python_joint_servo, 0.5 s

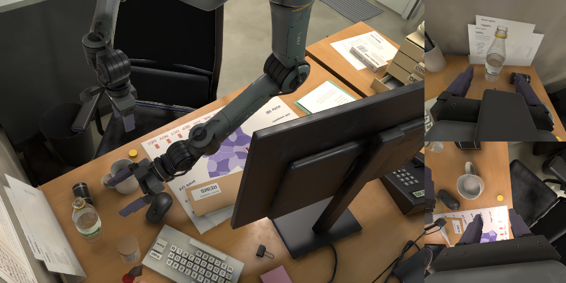R joints -26 16 -29 121 -38 -90 -87, 181 -97 947, 0 0 -100, -38 -92 0, 58. L joints -21 8 -26 84 -3 4 -4, 371 31 886, 78 -48 -41, -53 -85 -1, 94. Torso joints 650. Base. Camera 676 448 1765, -55 -27 -79, -52 85 7
right.servo_j([-0.462, 0.280, -0.510, 2.109, -0.655, -1.574, -1.516])
right.gripper.move(0.058)
left.servo_j([-0.367, 0.145, -0.460, 1.473, -0.052, 0.068, -0.074])
left.gripper.move(0.094)
torso.move(0.650)
base.move(0.000, 0.000, 0.000)

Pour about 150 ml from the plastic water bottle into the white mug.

finish()
